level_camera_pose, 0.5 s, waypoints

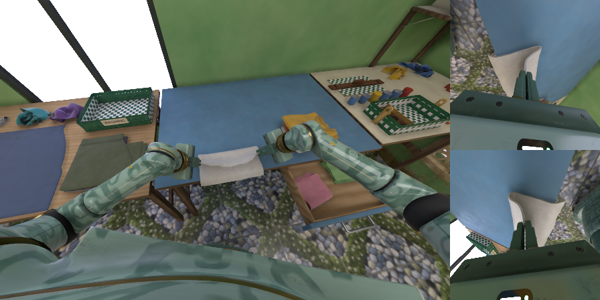R 145 503 349, -42 85 32, 39 49 -78, 4. L -106 500 298, 27 84 46, 7 -50 86, 2. Base. Head 9 54. Camera 1371, 0 81 58, 100 0 0
R536626337458585532539549422004 L473625324527584546507450586002 B500500500 E500500

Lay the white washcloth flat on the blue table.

R539636326457582538554557438007 L475635313526581552529442576000
